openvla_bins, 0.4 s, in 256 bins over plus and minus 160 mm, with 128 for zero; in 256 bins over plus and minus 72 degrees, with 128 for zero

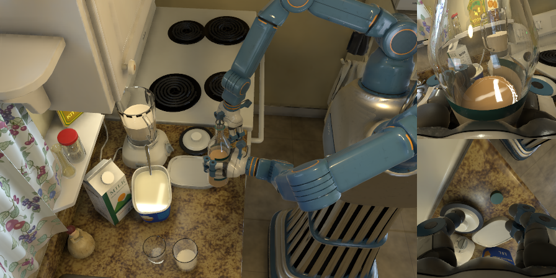R 66 -35 1404, -10 65 75, 54 67 -51, 65, tips 0 -45 116, 15 42 117, -15 43 117. L 9 57 1237, -95 -21 23, 31 -64 71, 38, tips 0 35 115, 15 -25 117, -15 -25 117. Camera 1190, -1 -61 -79

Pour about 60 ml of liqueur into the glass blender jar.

116 65 96 117 117 146 177 128 128 128 128 128 128 128 128 128 101 108 90 107 116 118 51 128 128 128 128 128 128 129 128 127
